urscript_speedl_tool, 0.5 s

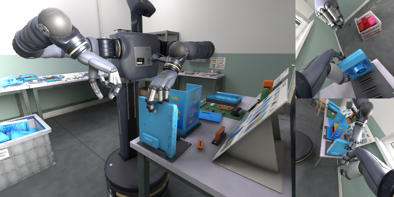R -134 128 459, 0 100 0, 95 0 31, 16, tips 15 32 124, 23 62 125, 6 63 125, -10 40 66, -21 39 59. L 35 194 522, 0 100 0, 66 0 75, 46, tips 15 -16 125, 24 -77 126, 6 -77 125, -10 -41 65, -22 -39 60. Base. Camera 381, 0 30 96, 100 1 0

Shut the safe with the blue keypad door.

speedl(in_tool([0.000, 0.000, 0.000, 0.00, 0.00, 0.00]), a=5) # right
rq_move(213) # right
set_thumb([0.000, 0.000, 0.000]) # right
set_index([0.000, 0.000, 0.000]) # right
set_middle([0.000, 0.000, 0.000]) # right
set_ring([0.000, 0.000, 0.000]) # right
set_little([0.000, 0.000, 0.000]) # right
speedl(in_tool([0.000, 0.000, 0.000, 0.00, 0.00, 0.00]), a=5) # left
rq_move(169) # left
set_thumb([0.000, -0.014, 0.000]) # left
set_index([0.000, 0.017, 0.000]) # left
set_middle([0.000, 0.012, 0.000]) # left
set_ring([0.000, 0.000, 0.000]) # left
set_little([0.000, 0.000, 0.000]) # left
set_base([0.000, 0.000, 0.000])
